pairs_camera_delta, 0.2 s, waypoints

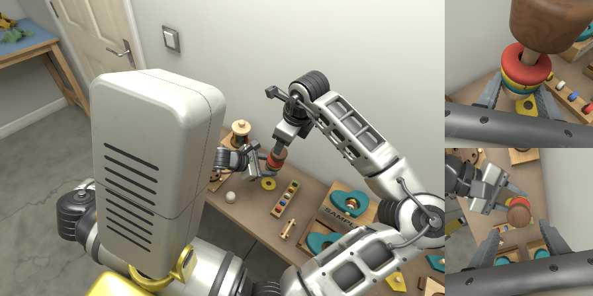R 174 -18 641, 0 48 88, 61 -70 37, 63. L 168 63 791, 84 15 52, 13 88 -46, 48. Base. Camera 736, 3 -64 -77

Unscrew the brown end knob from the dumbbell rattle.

R: position x=+0 y=+13 z=+24 rotation rx=+0.0 ry=+0.0 rz=-0.1 | L: position x=+1 y=+0 z=+0 rotation rx=-0.7 ry=-0.4 rz=-0.2 grip=-18 | base forward=+0 left=+0 turn_left=+0.0
